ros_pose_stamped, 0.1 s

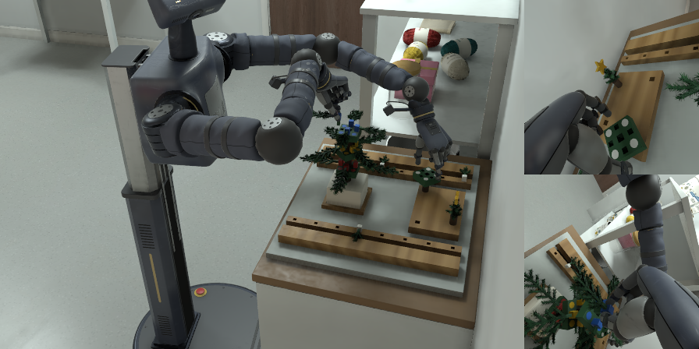R 440 41 304, 38 -3 -92, 8 100 0, 1, tips 15 36 124, 16 59 125, 7 45 63, -10 43 56, -22 41 51. L 691 90 118, 0 0 -100, -59 81 0, 50, tips 15 -2 125, 15 -91 125, 6 -44 74, -10 -40 66, -21 -39 59. Base. Camera 559 -1404 1100, -19 81 -56, 98 19 -5
right_pose: {position: {x: 0.4396, y: 0.0406, z: 0.3035}, orientation: {x: 0.037, y: 0.980, z: -0.007, w: 0.194}}
right_gripper: {position: 0.0012}
right_thumb: {thumb_x: 0.0155, thumb_y: 0.0360, thumb_z: 0.1238}
right_index: {index_x: 0.0164, index_y: 0.0592, index_z: 0.1253}
right_middle: {middle_x: 0.0066, middle_y: 0.0453, middle_z: 0.0627}
right_ring: {ring_x: -0.0100, ring_y: 0.0434, ring_z: 0.0557}
right_little: {little_x: -0.0219, little_y: 0.0412, little_z: 0.0510}
left_pose: {position: {x: 0.6908, y: 0.0897, z: 0.1177}, orientation: {x: 0.310, y: -0.951, z: 0.001, w: 0.001}}
left_gripper: {position: 0.0501}
left_thumb: {thumb_x: 0.0151, thumb_y: -0.0024, thumb_z: 0.1245}
left_index: {index_x: 0.0150, index_y: -0.0911, index_z: 0.1253}
left_middle: {middle_x: 0.0063, middle_y: -0.0438, middle_z: 0.0742}
left_ring: {ring_x: -0.0097, ring_y: -0.0404, ring_z: 0.0657}
left_little: {little_x: -0.0210, little_y: -0.0387, little_z: 0.0592}
base: {forward: 0.0000, left: 0.0000, turn_left: 0.000}

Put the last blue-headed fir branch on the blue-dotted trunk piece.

right_pose: {position: {x: 0.4492, y: 0.0527, z: 0.2970}, orientation: {x: 0.091, y: 0.976, z: -0.019, w: 0.195}}
right_gripper: {position: 0.0000}
right_thumb: {thumb_x: 0.0170, thumb_y: 0.0461, thumb_z: 0.1207}
right_index: {index_x: 0.0176, index_y: 0.0495, index_z: 0.1219}
right_middle: {middle_x: 0.0066, middle_y: 0.0446, middle_z: 0.0624}
right_ring: {ring_x: -0.0102, ring_y: 0.0437, ring_z: 0.0555}
right_little: {little_x: -0.0212, little_y: 0.0405, little_z: 0.0518}
left_pose: {position: {x: 0.6910, y: 0.0896, z: 0.1174}, orientation: {x: 0.310, y: -0.951, z: 0.001, w: 0.001}}
left_thumb: {thumb_x: 0.0152, thumb_y: -0.0029, thumb_z: 0.1245}
left_index: {index_x: 0.0153, index_y: -0.0915, index_z: 0.1251}
left_middle: {middle_x: 0.0064, middle_y: -0.0432, middle_z: 0.0738}
left_ring: {ring_x: -0.0097, ring_y: -0.0406, ring_z: 0.0657}
left_little: {little_x: -0.0216, little_y: -0.0388, little_z: 0.0584}
base: {forward: -0.0002, left: 0.0000, turn_left: 0.000}
